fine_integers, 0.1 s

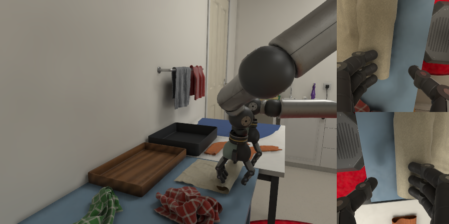R 410 -113 56, 7 14 -99, 100 0 7, 50, tips 0 -34 145, 23 33 147, 0 33 147, -23 33 147. L 418 69 57, 7 -14 -99, -100 0 -7, 50, tips 0 35 145, 23 -33 147, 0 -33 147, -23 -33 146. Camera 283 869 448, 43 -88 -19, -90 -44 0
41020,-11322,5638,-21744,-21862,-2268,4967,0,-3446,14537,2303,3274,14676,0,3292,14682,-2303,3290,14681,41760,6947,5729,21780,-21855,2283,4978,0,3473,14510,2303,-3258,14705,0,-3275,14665,-2303,-3277,14648

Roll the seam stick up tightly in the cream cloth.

40798,-11358,5406,-21747,-21857,-2267,4985,0,-3469,14533,2303,3300,14675,0,3264,14679,-2303,3312,14678,41449,7022,5493,21784,-21859,2275,5018,0,3502,14509,2303,-3276,14701,0,-3294,14662,-2303,-3296,14645
